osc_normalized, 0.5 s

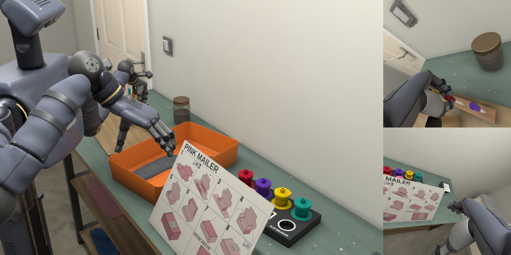R 459 -200 1321, 0 0 -100, 97 26 0, 96, tips 15 -12 123, 21 106 124, 4 106 125, -13 107 122, -28 104 102. L 64 738 1015, 0 0 -100, -5 -100 0, 5, tips 15 -36 124, 24 -55 125, 7 -56 125, -10 -40 64, -21 -39 57. Base. Camera 792 -974 1783, -24 86 -44, 96 26 -2

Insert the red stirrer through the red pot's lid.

[0.000, 0.000, 0.000, 0.000, 0.000, 0.000, -1.00, 0.000, 0.000, 0.000, 0.000, 0.000, 0.000, 0.000, 0.000, 0.000, 0.000, 0.000, 0.000, 0.000, 0.000, 0.000, 0.005, 0.000, 0.171, 0.005, 0.004, -0.007, 1.00, 0.000, 0.000, 0.000, -0.001, 0.013, -0.008, -0.004, 0.006, -0.001, 0.001, -0.002, -0.026, -0.001, -0.001, -0.024, 0.000, 0.000, 0.000]
